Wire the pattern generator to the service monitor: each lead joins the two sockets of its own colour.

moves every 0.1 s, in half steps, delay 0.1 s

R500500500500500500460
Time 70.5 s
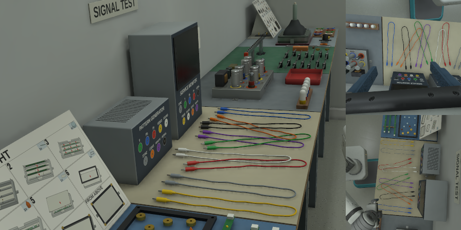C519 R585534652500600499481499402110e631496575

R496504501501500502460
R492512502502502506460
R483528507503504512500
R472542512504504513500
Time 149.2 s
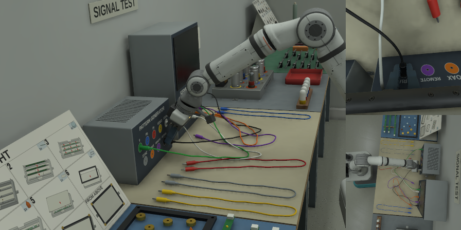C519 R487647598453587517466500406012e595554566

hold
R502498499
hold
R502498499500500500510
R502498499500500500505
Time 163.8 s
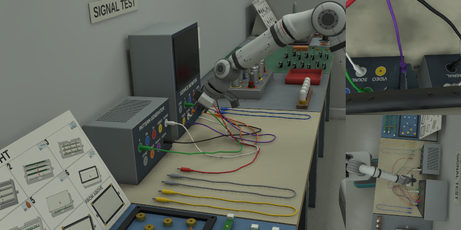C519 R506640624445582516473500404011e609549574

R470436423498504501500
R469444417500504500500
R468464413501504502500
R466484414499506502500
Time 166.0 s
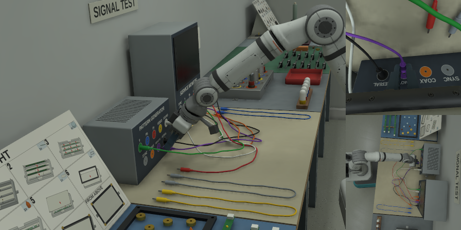C519 R486646584446582519466500406011e598552560

R485498504
R483498505
R479498508
R479498508
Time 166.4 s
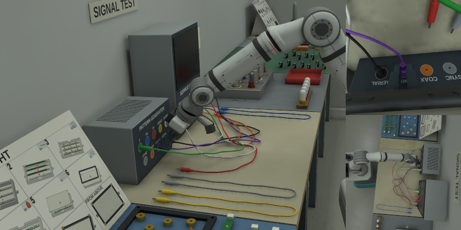C519 R484646585446582519466500406011e596553560

R477500508
R479500508
hold
R488500503
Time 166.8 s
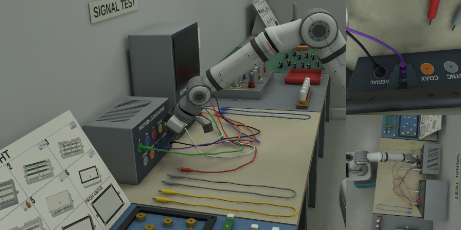C519 R482646586447583519466500406011e594554561

R496500501
R500500500
R502500499
hold
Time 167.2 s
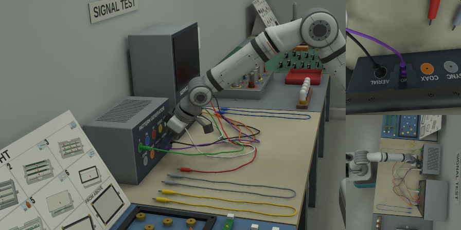C519 R482646586446582519466500406011e595554561

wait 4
R502498499
hold
hold
R502498499500500500512
hold
hold
hold
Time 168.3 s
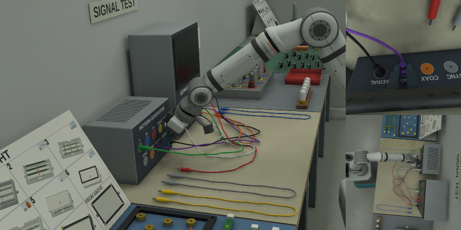C519 R482646586446582519466500406011e595554561

hold
hold
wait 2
R507490496
R514480492
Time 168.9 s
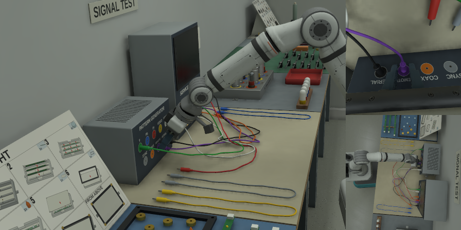C519 R483646586446582519466500406023e596553561

R529470476499502498500
R541472460498504494500
R552486440498504492500
R554506431496504493500
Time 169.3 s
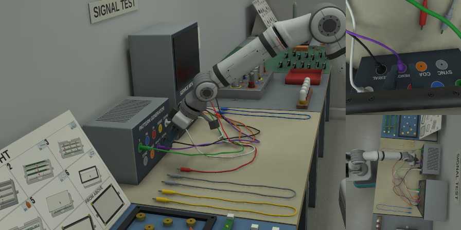C519 R488641581447583520465500406023e602550558

R547530437496504493500
R536546451498502492500
R523544469498502494500
R514530482
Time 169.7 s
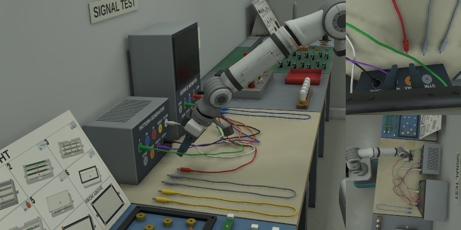C519 R498646568452586519463500407023e606548554

R506514492499500498500
R501506498
hold
hold
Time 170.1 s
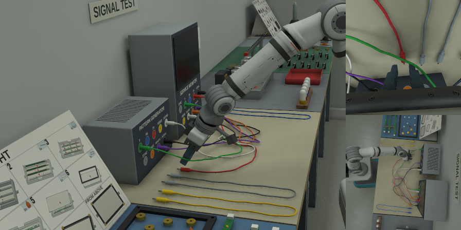C519 R500650566454586519462500407023e605548553

hold
hold
hold
R498498501
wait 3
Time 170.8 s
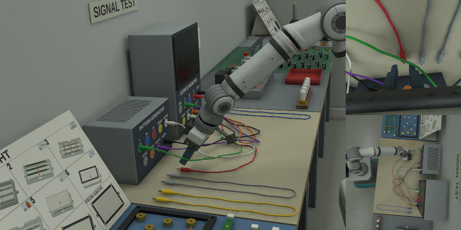C519 R499650566454586519462500407023e605548553

R500506500
R500514500500498500500
R500526500500496500500
R500532500500496500500
R500528500500496500500
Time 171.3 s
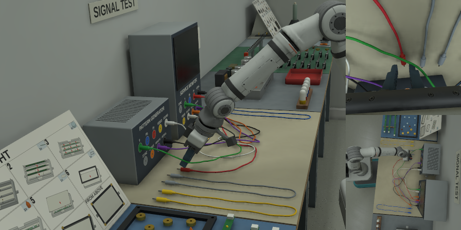C519 R499653566453586519463500407023e604549553

R502518499500496500500
R502508499
R500504500
hold
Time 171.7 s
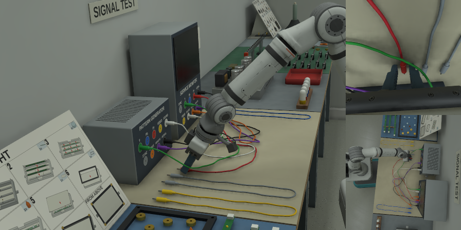C519 R500657566453587518466500406023e602550553

R500500500500500500477
hold
hold
hold
hold
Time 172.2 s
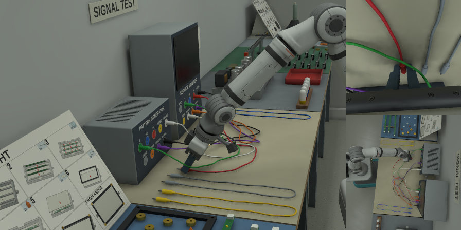C519 R500657566453587517466500406012e601550553

hold
hold
hold
hold
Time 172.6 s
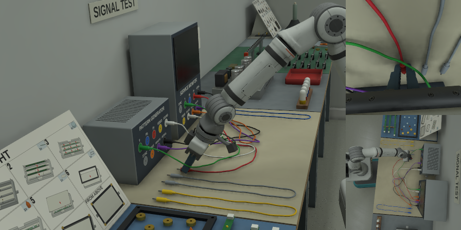C519 R500657566453586518466500406011e601550553

R496492501
R493484504
R479476508
R468470513
R466462520501502502500
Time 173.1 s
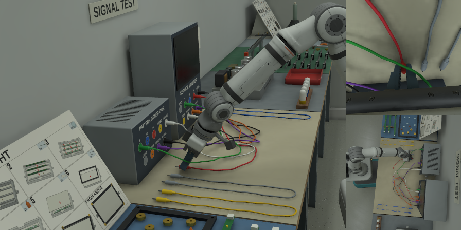C519 R498655566453587518466500406011e601550554

R471452524
R475436530
R476426534501502502500
R479432531
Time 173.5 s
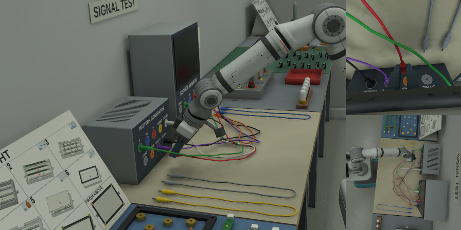C519 R491645571453586518465500406011e601550555

R480446526
R483468519
R485486513
R491496505
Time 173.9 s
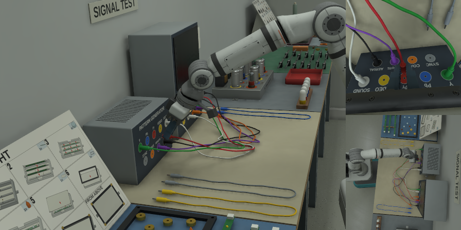C519 R487633577452586518464500407011e602550557

hold
hold
hold
R494500502
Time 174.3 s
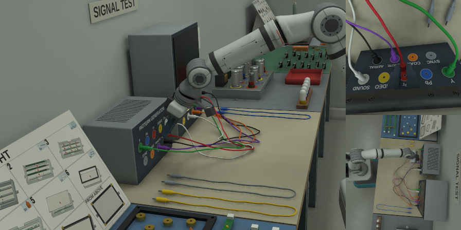C519 R485633578452586519464500407011e601550557

R490500503
R488502503
R488500503
R485498506
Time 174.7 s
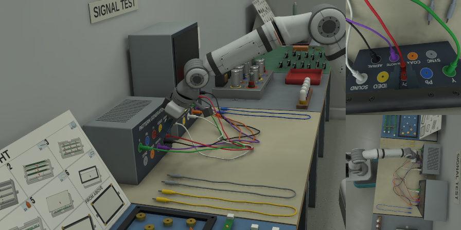C519 R484633578452586519464500407011e599551557

R483498507
R481500507
R481500507
R481500507
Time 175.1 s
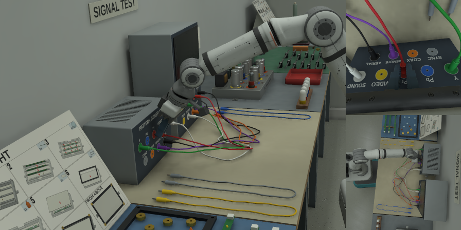C519 R481633579453586518464500407011e597553558

R479500508
R485500504
hold
R492500502
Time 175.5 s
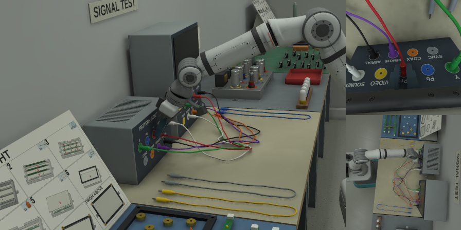C519 R480633580454587518464501407011e595553558

R500500500
R502500499
hold
hold
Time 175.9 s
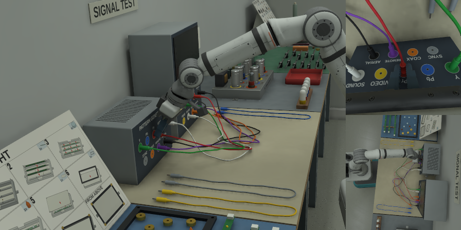C519 R480633580452586519464500407011e596553558

R502500499500500500512
hold
hold
hold
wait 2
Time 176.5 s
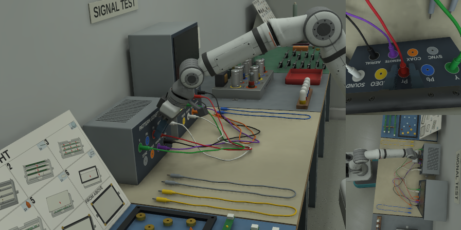C519 R480633579452586519464500407023e596553558

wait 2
R503490497
R511482493
R520472482
R527470470
R527480455
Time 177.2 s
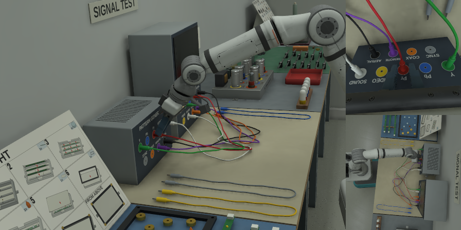C519 R482630578452586519464500407023e599551557

R525498447
R521524447
R519548449499498498500
R516574454
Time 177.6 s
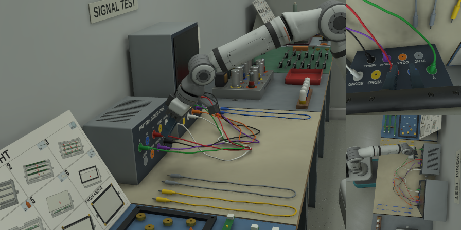C519 R488629568452586519464500407023e604549554

R514588461498500499500
R512582468
R510566475
R507546481
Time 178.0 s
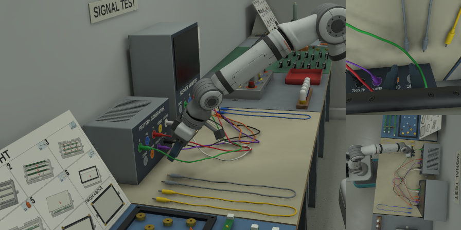C519 R491646559453586518464500407023e601550551

R505530488
hold
R501504498
hold
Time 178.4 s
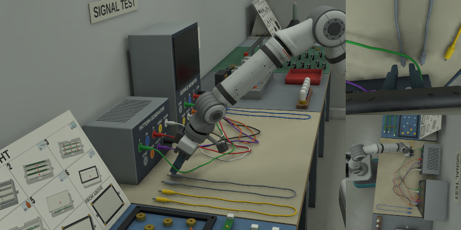C519 R492653556453586518464500407023e598552550

hold
R500504500500498500500
R500508500
R500516500
R502520499
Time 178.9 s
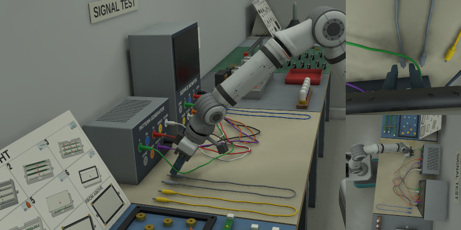C519 R492654556453586517465500406023e598552550

R502518499499498498500
R502512499
hold
hold
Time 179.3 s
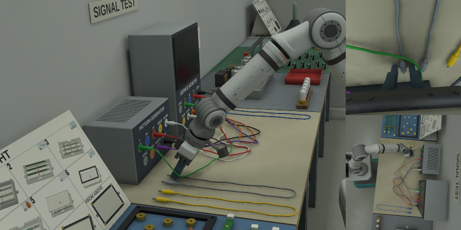C519 R492657556453587516466499406023e596553550

R500500500
R500500500502500501477
hold
R500500500500500500500
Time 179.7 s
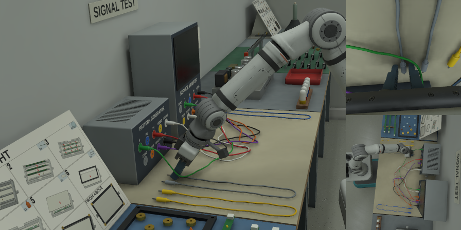C519 R492657556453586517466500406017e596553550

R500500500
hold
hold
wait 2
R500488500
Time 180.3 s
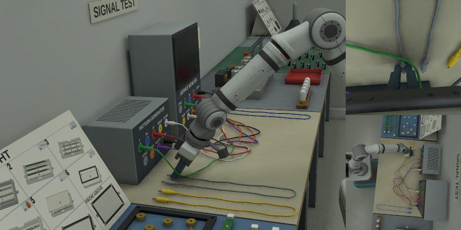C519 R492657556453586517466500406011e596553550

R498476501
R488460503501500502500
R474452505
R455458508501500502500
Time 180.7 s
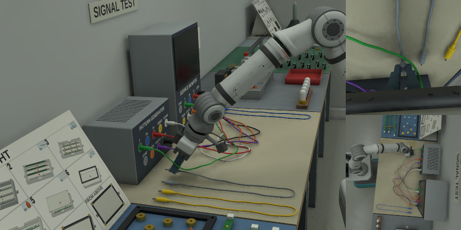C519 R490651557452586517466500406011e598552550

R442472514501500502500
R448488514
R465496510501500502500
R485498504
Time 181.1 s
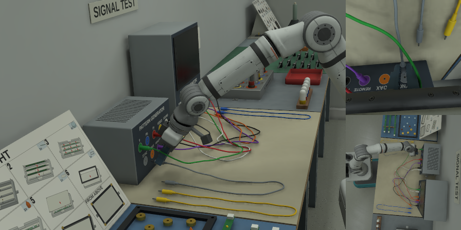C519 R480646559452586517466500406011e593555551

hold
hold
hold
hold
R496500501
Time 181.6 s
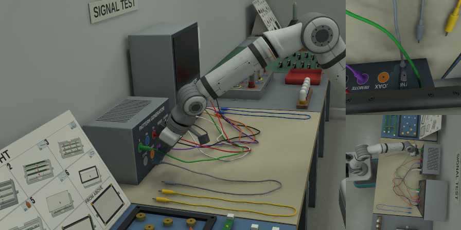C519 R479646559451585518466500406011e592555551

R492500502
R490500503
R488498503
R487498506
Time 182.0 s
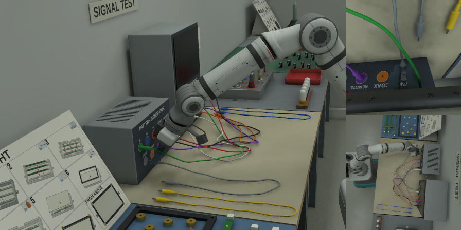C519 R477646560451586517466500406011e591556551

R483500507
R481500507
R481498505
R481498505
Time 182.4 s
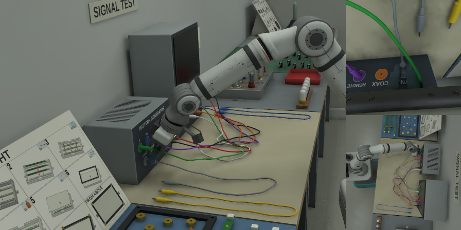C519 R475646561452586517466500406011e588558552

R479500506
hold
hold
R494500502
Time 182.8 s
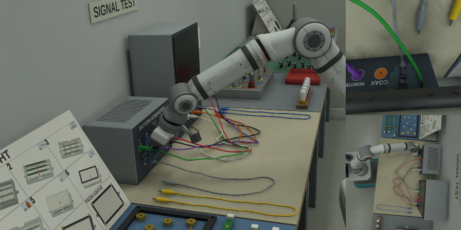C519 R474646561453586517466500406011e587559552

R502500499
R503500497
hold
hold
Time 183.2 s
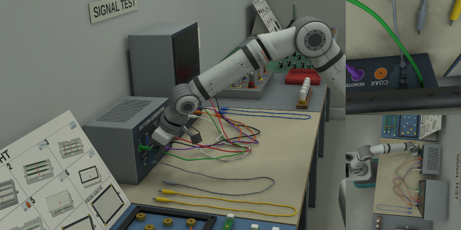C519 R474646561451585518466500406011e588558552

R503498497500500500510
R503498497500500500504
hold
hold
hold
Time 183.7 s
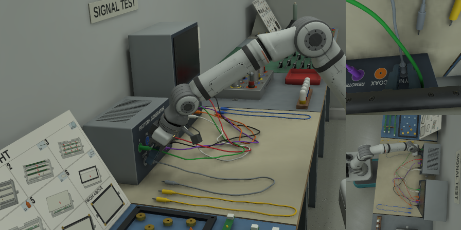C519 R474646561451585518466500406015e588558552

hold
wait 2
R506492498
R512480497
R521458492
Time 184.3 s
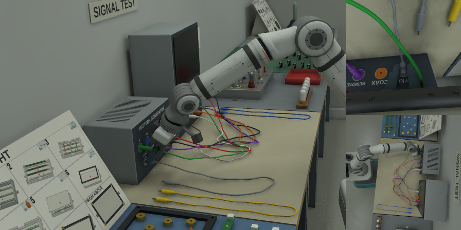C519 R475645561451585518466500406015e588557552

R526440491
R522430490
R516430489499502498508
R513446480499504498500
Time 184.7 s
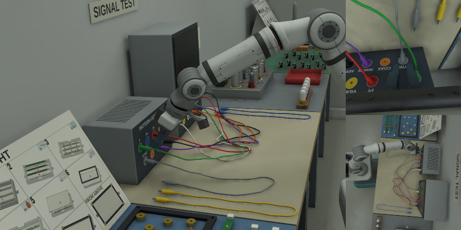C519 R479633559451585518466500406015e596553551

R518464466
R522484446500502500500
R527500432499504498500
R525520439
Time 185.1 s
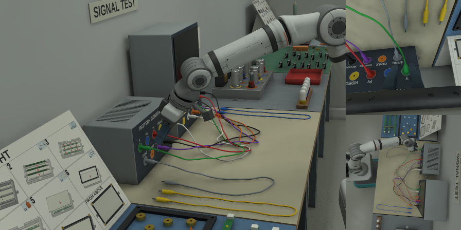C519 R483626550452586519463500407023e600551549

R517538458499504498500
R512560482
R506576498
R505578511500502500500
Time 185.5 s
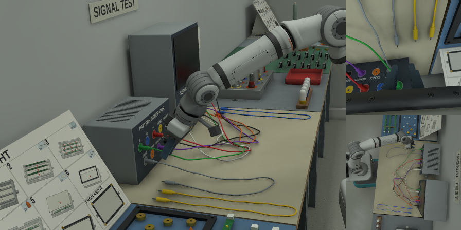C519 R487636543454586520461500408023e600551545

R507570517
R506552515498502499500
R505532509
R503514503500500500500
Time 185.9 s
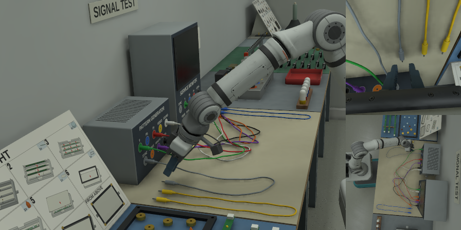C519 R488649546454587520460500408023e596553545

hold
hold
hold
R500506500
R498512501
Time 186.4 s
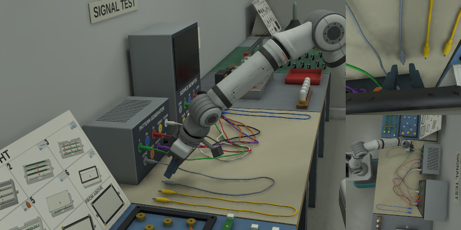C519 R488650546454587520460500408023e596553545

R498524501
R500530500500502500500
R500526500
R500518500
